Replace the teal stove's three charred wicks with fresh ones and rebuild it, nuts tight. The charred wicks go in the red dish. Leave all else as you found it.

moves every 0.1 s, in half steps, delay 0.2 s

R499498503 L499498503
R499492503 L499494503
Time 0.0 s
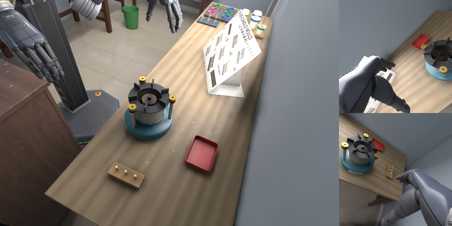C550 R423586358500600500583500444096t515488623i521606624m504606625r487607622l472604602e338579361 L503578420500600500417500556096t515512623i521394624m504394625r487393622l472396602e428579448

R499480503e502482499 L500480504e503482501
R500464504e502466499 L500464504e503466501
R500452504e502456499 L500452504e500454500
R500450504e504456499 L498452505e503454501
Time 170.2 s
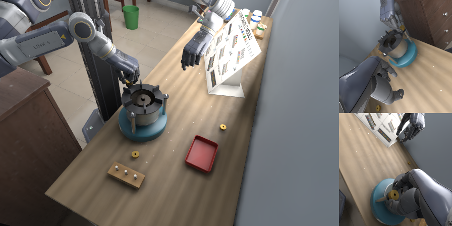C550 R475618384499600500599501516010t515530624i516565625m506544565r491541558l479541553e384585343 L534613409500600500566500575021t515478624i515428625m506456574r490460566l479461559e553575502

R498500501500424500500
R498500501500422500500
R497500503500422500500r500502499
R497498503500432500500e550492491
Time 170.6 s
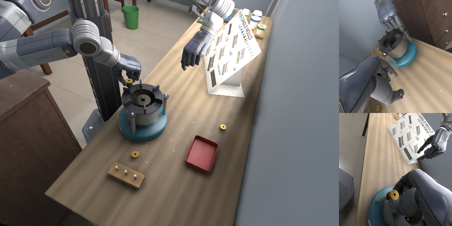C550 R476618384500600500576500565010t515530624i516565625m506545563r490542556l478542551e385584342 L534613409500600500566500575021t515478624i515428625m506456574r490460566l479461559e553575502

R498498501500448500500
R496500501499468498500
hold
R498500501500498500500
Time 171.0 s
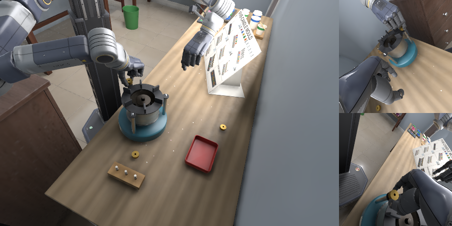C550 R476618384500600500540500592010t515530624i516565625m506545563r490543556l478542551e395583341 L534613409500600500566500575021t515478624i515428625m506456574r490460566l479461559e553575502

hold
hold
R496496501
R496492501
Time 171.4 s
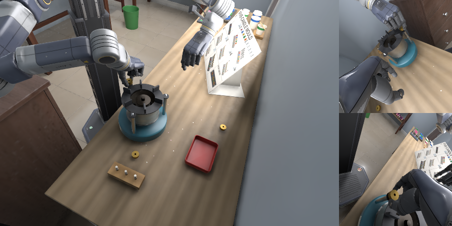C550 R476618384500600501537499593010t515530624i516565625m506545563r490543556l478542551e396583341 L534613409500600500566500575021t515478624i515428625m506456574r490460566l479461559e553575502

R498488501
R498486501
R498490501
hold
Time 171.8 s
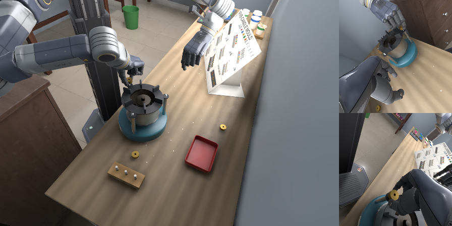C550 R476616384500600500538500593010t515530624i516565625m506545563r490543556l478542551e396582341 L534613409500600500566500575021t515478624i515428625m506456574r490460566l479461559e553575502

hold
R496478501t504519494
R496458500e505472491
R496452495
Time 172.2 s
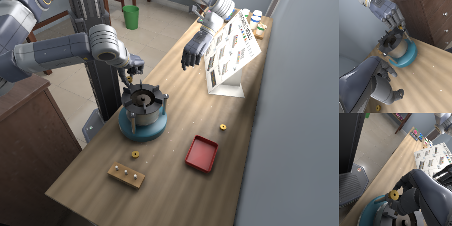C550 R476615384500600500538500593010t515530624i516565625m506545563r490543556l478542551e397582340 L534613409500600500566500575021t515478624i515428625m506456574r490460566l479461559e553575502

R492456484500504500500
R482466460500506500500
R474478435500510500500
R467488416500512500500e454492503
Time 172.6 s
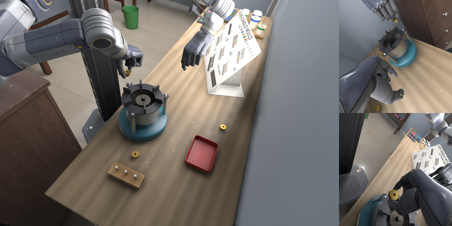C550 R474606381500600500539500592010t516530624i516565625m506545563r490543556l478542551e397577339 L534613409500600500566500575021t515478624i515428625m506456574r490460566l479461559e553575502

R463494405500514500500e448490505
R459500402500514500500
R461508401498516501500
R462516403498518501500
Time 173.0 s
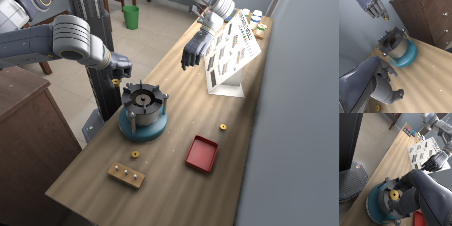C550 R468603362501600501548499588010t516530624i516565625m506545563r490543556l478542551e387575340 L534613409500600500566500575021t515478624i515428625m506456574r490460566l479461559e553575502

R463520405498518501500e475504508
R463530407498516501500e479500506
R465540411500516500500e485504506
R467552416500518500500
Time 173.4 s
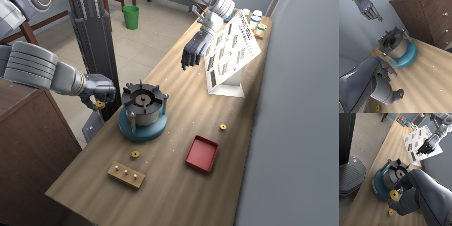C550 R460607340500600500559500581010t516530624i516565625m506545563r490543556l478542551e379577342 L534613409500600500566500575021t515478624i515428625m506456574r490460566l479461559e553575502

R470562424498518501500
R474572433498518501500
R478582444498516501500e503526507
R483590457498516501500e504530509
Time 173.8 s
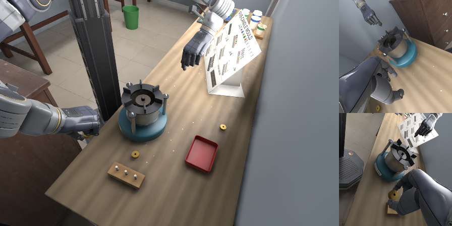C550 R453620322500600500569499572010t516529624i516565625m506545563r490543556l478542551e376580343 L533613409500600500566500575021t515478624i515428625m506456574r490460566l479461559e553575502

R486594469498516501500e506536510
R490590480498514501500e509536512
R493582488498510501500e511532511
R498568494499508498500e511528511
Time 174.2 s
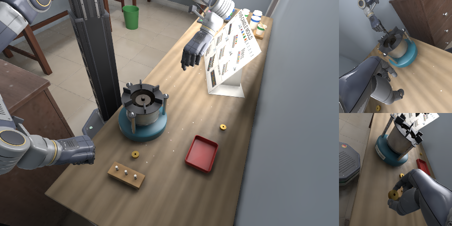C550 R449640313500600500578500563010t516529624i516565625m506545563r490543556l478542551e377587346 L533613409500600500566500575021t515478624i515428625m506456574r490460566l479461559e553575502

R499556498499506498500e510524509
R498542501498504501500
R499528503
R499512503
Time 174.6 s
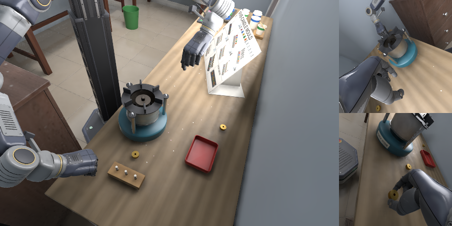C550 R449655311500600500581500559010t517530624i516565625m506545563r490543556l478542551e379593348 L533613409500600500566500575021t515478624i515428625m506456574r490460566l479461559e553575502

hold
R498500501
hold
Rt501515496i502485495 L498496501498502501500t500496500i500503500
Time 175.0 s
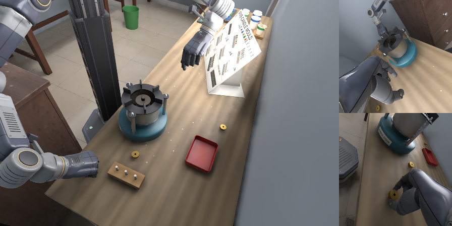C550 R449657311500600500581500558010t517529624i516565625m506545563r490543556l478542551e379595349 L533613409500600500566500575021t515478624i515428625m506456574r490460566l479461559e553575502

Rt500505499i500495499 L490478495500506500500t500495500i500504500
Rt500499500i500501500 L477460490500512500500
Rt500498500i500502500 L452458476500520500500t500499500i500501500e525474449
R498498501t500497500i500503500 L430466463500528500500t500495499i500505499m500500499r500500499e531474430
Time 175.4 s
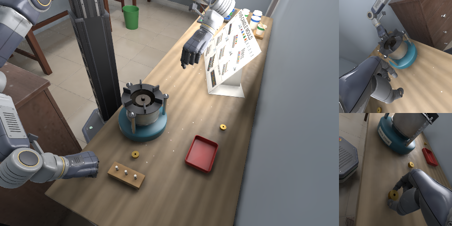C550 R449657311500600500581501558012t516528624i516565625m506545563r490543556l478542551e379595349 L532610409500600500569500573015t515474624i515431625m506456574r490460566l479461559e553575501

R498484501t500497500i500504500 L415478454500534500500t500499500i500502500m500501500r500500501e531478408
R498462501t500496500m500500501 L407486450500536500500t500495499i500504499m500500499r500499500e525484394
R501438502500502500500m500499505r500499502l500500503 L405494449500536500500t500502501i500500501m500500501r500500501e517490384
R501422504500504500500t499498500m500500506r500498506l500499504 L406500451498536501500t500495499i500504499m500499500r500500499e506494384
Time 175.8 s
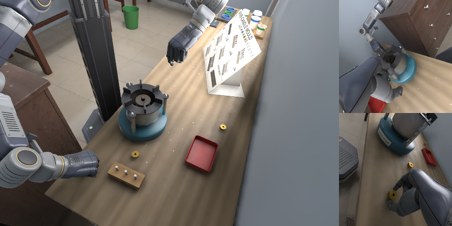C550 R449655311500600500581501559017t516525624i516570625m506545563r490543556l478542551e379594349 L517604400500600500583500555011t515471624i515434625m506457574r490460566l479461559e559569487

R506408509500508500500i499501500m500500506r500499504 L412504455498534501500t500503501i500499501m500500501r500501500e495500388
R509398512499512498500t499499500m500500506r500498506l501497504 L419506459498530501500e488500397
R516400519502514499500m500499505l501498503 L433514466498524501500r500500501e484502416
R525404527502514499500m500500502l501499503 L447518474500518500500t500501500
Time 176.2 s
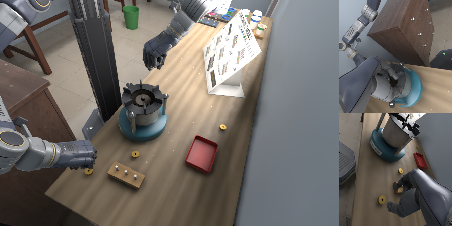C550 R450637312500600499584501555020t515522624i515571625m506544570r490542561l478541555e375588347 L497604389500600500595500531010t515470624i515435625m506457574r490460566l479461559e561567462

R537410535500514500500m500500501r500500502e497462488 L468526485500510500500
R545420544500516500500m500500501r500500502 L488530496498506501500
R554432554500516500500l500500501 L498520501
R561442562500516500500
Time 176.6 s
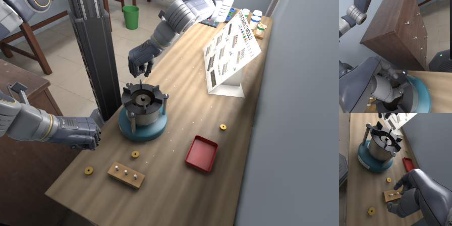C550 R456617318500600499589501545021t515522624i515572625m507544573r490540565l479539559e372581345 L487609383500600500598500520012t515472625i515433626m506457574r490460566l479461559e558568447

R567456566500516500500e526478485
R571468567502516499500e530476484
R573480570502514499500e541484484
R573490570499514498500e544484485
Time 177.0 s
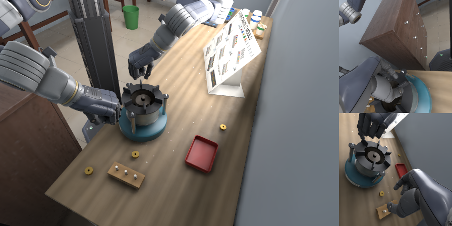C550 R470606331499600499594501534021t515522624i515572625m507543574r490540566l479539560e375575343 L487611383500600500598500519012t515472625i515433626m506457574r490460566l479461559e557570447

R568496568499514498500
R561504562500512500500
R550512551500508500500
R539520539499506498500
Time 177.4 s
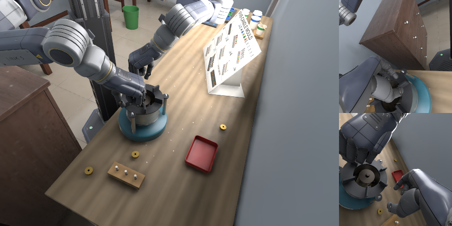C550 R485604346500600500597500524021t515522624i515572625m507543574r490540566l479539560e384571339 L487611383500600500598500519012t515472625i515433626m506457574r490460566l479461559e557570447

R521528522
R506532510502502499500e505514502
R500522504e496508501
hold
